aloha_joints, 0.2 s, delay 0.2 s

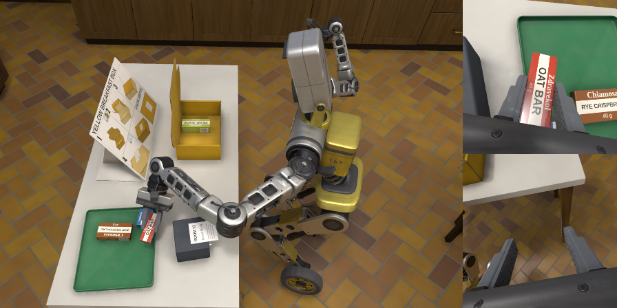R joints -37 46 104 125 -67 110 -17, 193 -455 175, 70 25 -67, 34 -94 0, 60. L joints 100 61 -96 89 -124 109 112, 476 496 94, 1 66 -75, 100 3 4, 33. Torso joints 234. Base. Camera 45 1075 1287, 17 -62 -77, -96 -29 2
[1.748, 1.067, -1.676, 1.545, -2.163, 1.905, 1.952, 0.30, -0.644, 0.805, 1.822, 2.185, -1.171, 1.919, -0.291, 0.55, 0.234, 0.000, 0.000, 0.000]

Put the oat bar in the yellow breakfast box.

[1.804, 1.107, -1.602, 1.931, -2.023, 1.921, 2.056, 0.18, -0.643, 0.805, 1.822, 2.185, -1.171, 1.919, -0.292, 0.55, 0.235, 0.000, 0.000, 0.000]
